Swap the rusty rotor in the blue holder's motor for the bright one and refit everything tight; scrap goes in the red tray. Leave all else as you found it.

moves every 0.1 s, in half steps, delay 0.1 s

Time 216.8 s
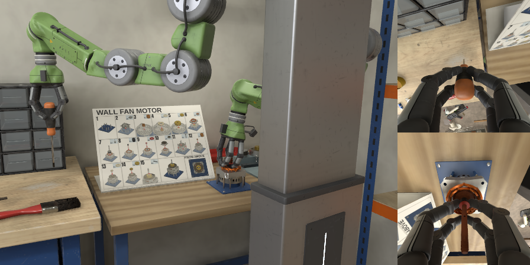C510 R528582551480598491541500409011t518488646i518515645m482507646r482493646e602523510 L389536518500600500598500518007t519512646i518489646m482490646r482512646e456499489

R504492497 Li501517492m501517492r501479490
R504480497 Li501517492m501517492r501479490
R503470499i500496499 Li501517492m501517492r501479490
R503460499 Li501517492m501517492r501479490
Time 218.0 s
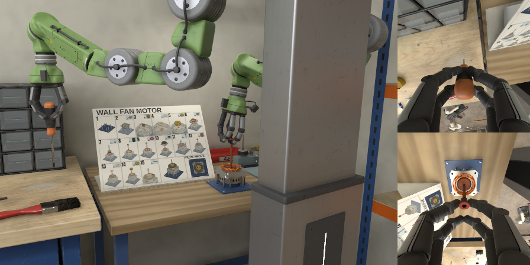C510 R528558552480598492539500408011t518488646i518515646m482507646r482493646e600513511 L389536518500600500598500518007t519512646i518489646m482490646r482512646e456499489

R487490590500518500500 Li502517492m502517492r502479490
R483498606500520500500 Li502517492m502517492r502479490
R485500612500520500500 Li502517492m502517492r502479490
R491498613500520500500 Li502517492m502517492r502479490
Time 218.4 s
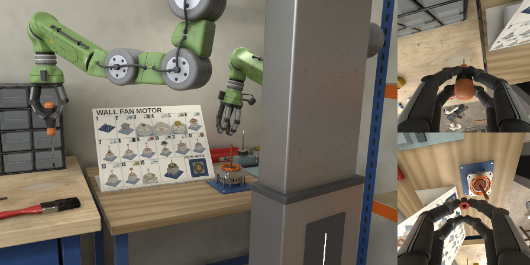C510 R525555571479598494527499404011t518488646i518515646m482507646r482493646e586513521 L389536518500600500598500518007t519512646i518489646m482490646r482512646e456499489

R501498611503522499500 Li502517492m502517492r502479490
R517498606504526500500 Li502517492m502517492r502479490
R538498596502528501500 Li502517492m502517492r502479490
R561500579502534501500 Li502517492m502517492r502479490
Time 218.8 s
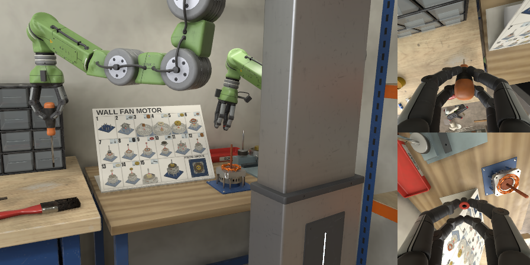C510 R527555595478598497510499400011t518488646i518515646m482507646r482493646e579513534 L389536518500600500598500518007t519512646i518489646m482490646r482512646e456499489

R573500563503538499500 Li502517492m502517492r502479490
R574500554503540499500 Li502517492m502517492r502479490
R565498552503538499500 Li502517492m502517492r502479490
R547500561501532498500 Li502517492m502517492r502479490
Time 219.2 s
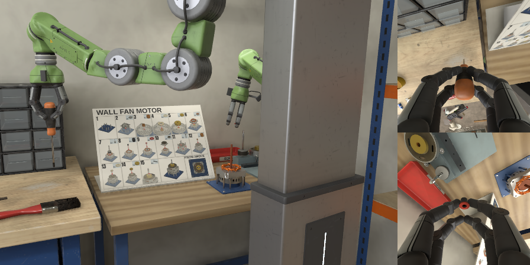C510 R541555609478598503482499402011t518488646i518515646m482507646r482493646e580513537 L389536518500600500598500518007t519512646i518489646m482490646r482512646e456499489

R529500569501526498500 Li502517492m502517492r502479490
R515498557502520501500 Li502517492m502517492r502479490
R510498537502512501500 Li502517492m502517492r502479490
R506498514 Li502517492m502517492r502479490
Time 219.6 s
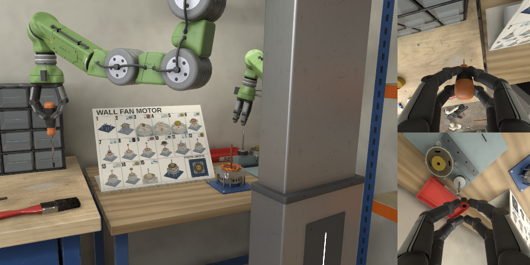C510 R546555622479598507465499406011t518488646i518515646m482507646r482493646e579512545 L389536518500600500598500518007t519512646i518489646m482490646r482512646e456499489

R504498502 Li502517491m502517492r502479489
Li502517491m502517492r502479489
Li502517492m502517492r502479490
Li502517492m502517492r502479489
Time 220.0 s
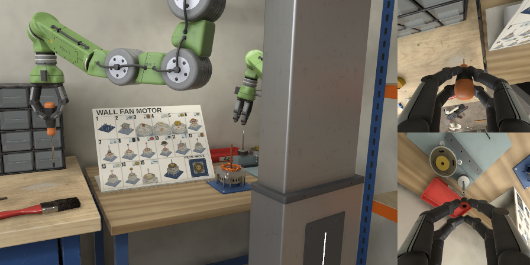C510 R547555623479598508465500406011t518488646i518515646m482507646r482493646e579512545 L389536518500600500598500518007t519512646i518489646m482490646r482512646e456499489

Li502518492m502517492r502479489
Li502518492m502517492r502479489
R501500498 Li502518492m502517492r502479490
R501500498 Li502518492m502517492r502479490
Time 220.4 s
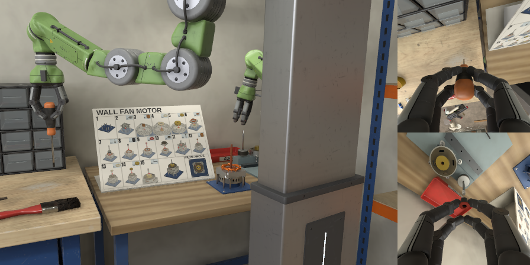C510 R547555623479598508465500406011t518488646i518515646m482507646r482493646e579512545 L389536518500600500598500518007t519512646i518489646m482490646r482512646e456499489

R501500498500502500500 Lt498491496i502518492m502517492r502479490
R503498499 Li502518492m502517492r502479490
Li502518492m502517492r502479490
R503506499 Li502518492m502517492r502479490
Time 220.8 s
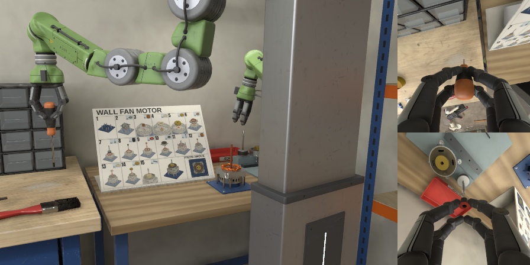C510 R546555623479598508464500407011t518488646i518515646m482507646r482493646e579512545 L389536518500600500598500518007t518512646i518489646m482489646r482512646e456499489

R505516498 Li502518492m502517492r502479490
R505524498 Li502518492m502517492r502479490
R505524498 Li502518492m502517492r502479490
R504522497 Li502518492m502517492r502479490
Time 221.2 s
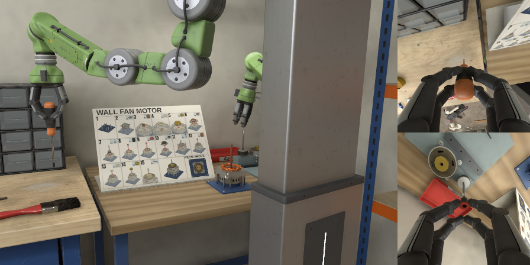C510 R547559623480598508464500407011t518488646i518515646m482507646r482493646e579514545 L389536518500600500598500518007t518512646i518489646m482489646r482512646e456499489

R503518499 Li502518492m502517492r502479490
R501516498 Li502518492m502517492r502479490
R501514498 Li502518492m502517492r502479490
R503516499 Li502518492m502517492r502479490
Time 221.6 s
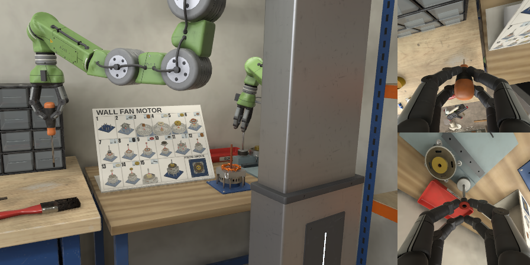C510 R547563623479598508464500407011t518488646i518515646m482507646r482493646e579515544 L389536518500600500598500518007t518513646i518489646m482489646r482512646e456499489

R503516499 Li502518492m502517492r502479490
R503522499 Li502518492m502517492r502479490
R504534497 Li502518492m502517492r502479490
R504546497 Li502518492m502517492r502479490
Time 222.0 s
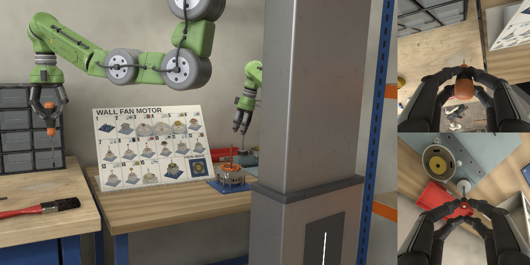C510 R547567623479598508464500407011t518488646i518515646m482507646r482493646e579517544 L389536518500600500598500518007t518513646i518489646m482489646r482512646e456499489

R503552499 Li502518492m502517492r502479490
R503548499 Li502518492m502517492r502479490
R503538499 Li502518492m502517492r502479490
R503528499 Li502518492m502517492r502479490
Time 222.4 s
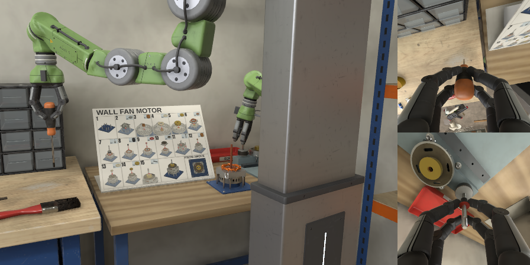C510 R547578623479598507464500407011t518488646i518515646m482507646r482493646e580521543 L389536518500600500598500518007t518513646i518489646m482489646r482512646e456499489

R501518498 Li502518492m502517492r502479490
R501510498 Li502518492m502517492r502479490
Li502518492m502517492r502479490
R503500499 Li502518492m502517492r502479490
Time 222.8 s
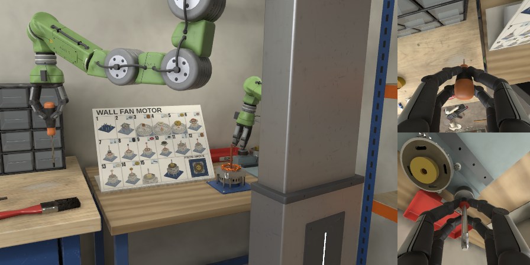C510 R547582623479598508464500407011t518488646i518515646m482507646r482493646e580522543 L389536518500600500598500518007t518513646i518489646m482489646r482512646e456499489

Li502518492m502517492r502479490
Li502518492m502517492r502479490
Li502518492m502517492r502479490
Li502518492m502517492r502479490
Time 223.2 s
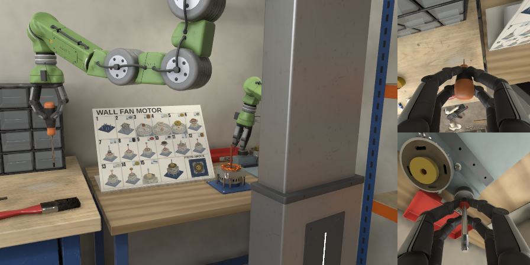C510 R547582623479598508464500407011t518488646i518515646m482507646r482493646e580522543 L389536518500600500598500518007t518513646i518489646m482489646r482512646e456499489

R504498497 Li502518492m502517492r502479490
Li502518492m502517492r502479490
Li502518492m502517492r502479490
R503498499 Li502518492m502517492r502479490
Li502518492m502517492r502479490
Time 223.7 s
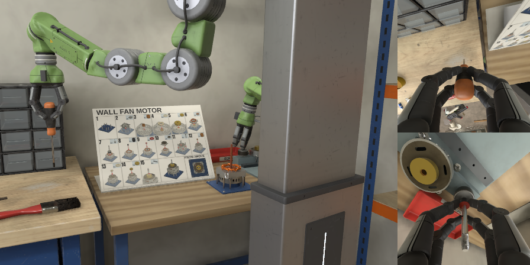C510 R547582623479598508464500407011t518488646i518515646m482507646r482493646e580522543 L389536518500600500598500518007t518513646i518489646m482489646r482512646e456499489

Rt500502500i500497499r500503499 Li502518492m502517492r502479490
Rt500501500i500499500m500499500r500501500 Li502518492m502517492r502479490
Rt500499500i500501500m500501500r500499500 Li502518492m502517492r502479490
Ri500501500m500502500r500499500 Li502518492m502517492r502479490
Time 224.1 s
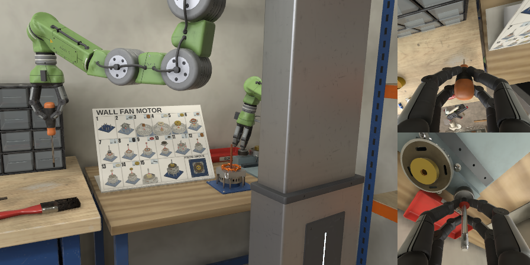C510 R547581623479598508464500407012t518487646i518515646m482507646r482493646e580522543 L389536518500600500598500518007t518513646i518489646m482489646r482512646e456499489

Rt500498500i500502500m500502500r500498500 Li502518492m502517492r502479490
Rt500497500i500503500m500503500r500497500 Li502518492m502517492r502479490
Rt500495500i500505500m500507500r500492500 Li502518492m502517492r502479490
Ri500503500m500509500r500491500 Li502518492m502517492r502479490
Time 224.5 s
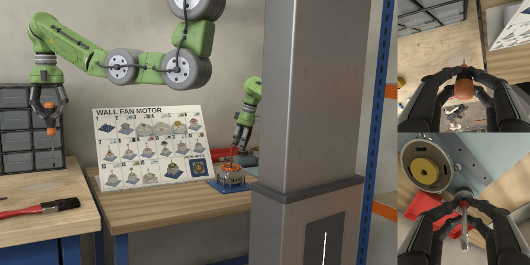C510 R547582623479598508464500407019t518484646i518518646m482511646r482489646e580522543 L389536518500600500598500518007t518513646i518489646m482489646r482512646e456499489

Ri500501500 Li502518492m502517492r502479490
Rm500505501r500495501 Li502518492m502517492r502479490
Li502518492m502517492r502479490
Li502518491m502517492r502479490
Li502518491m502517492r502479490
Li502518492m502517492r502479490
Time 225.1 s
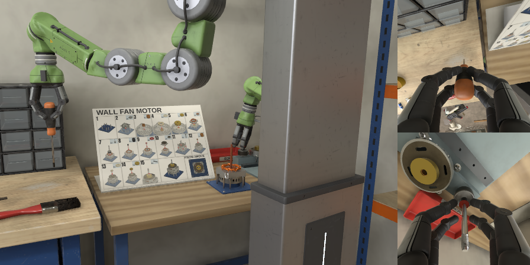C510 R547582623479598508464500407022t518481646i518519646m482518647r482481647e580522543 L389536518500600500598500518007t518513646i518489646m482489646r482512646e456499489

Li502518492m502517492r502479490
R501498498 Li502518492m502517492r502479490
R501488498 Li502518492m502517492r502479490
R503474499 Li502518492m502517492r502479490
R503452499 Li502518491m502517492r502479490
R503432499 Li502518491m502517492r502479490
